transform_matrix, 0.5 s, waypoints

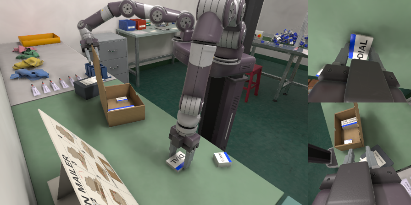R 581 -224 199, -4 77 -64, 100 0 -7, 36. L 391 420 16, 9 3 -100, 34 -94 0, 58. Base. Camera 678 839 545, -34 -79 -51, -92 38 2
right matrix: 0.051 0.998 -0.044 0.581 0.643 0.001 0.766 -0.224 0.764 -0.067 -0.641 0.199; gripper: 0.036
left matrix: 0.936 0.338 0.094 0.391 0.337 -0.941 0.030 0.420 0.098 0.004 -0.995 0.016; gripper: 0.058
base: 0.000 0.000 0.000

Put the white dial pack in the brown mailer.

right matrix: 0.051 0.998 -0.044 0.582 0.643 0.001 0.766 -0.224 0.764 -0.067 -0.641 0.199
left matrix: 0.940 0.326 0.096 0.392 0.325 -0.945 0.028 0.420 0.100 0.005 -0.995 0.037; gripper: 0.054
